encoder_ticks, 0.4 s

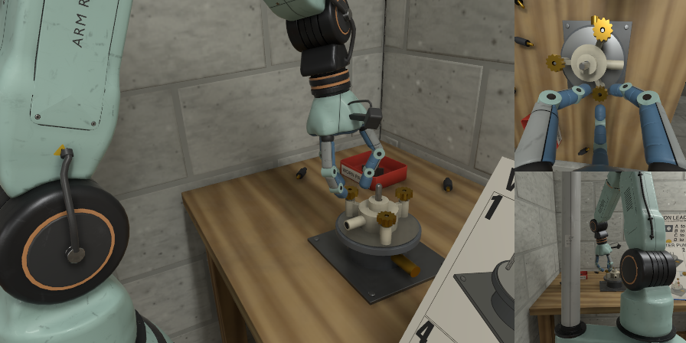R joints -31 8 118 -21 47 -117, 360 161 119, 11 -16 -98, -94 29 -16, 33, tips 0 -25 147, 21 12 147, -21 12 147. Torso joints 264. Base. Camera 119 -375 421, 16 89 -42, 97 -21 -9
1698,2141,3396,1806,2583,715,33,0,-25,147,21,12,147,-21,12,147,264,0,0,2048

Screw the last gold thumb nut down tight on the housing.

1700,2154,3402,1794,2566,220,33,0,-25,147,21,12,147,-21,12,147,264,0,0,2048
